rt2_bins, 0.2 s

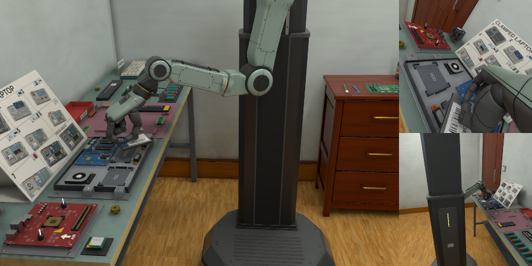R 324 -489 66, 2 -6 -100, 47 -88 6, 0, tips 22 45 128, 25 63 130, 8 54 76, -13 51 67. Base. Camera 1442 -106 618, -90 -11 -41, -11 99 -4

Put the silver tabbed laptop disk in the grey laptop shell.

0 154 129 126 127 127 170 255 128 128 128 128 128 128 128 128 128 128 128 128 128 128 128
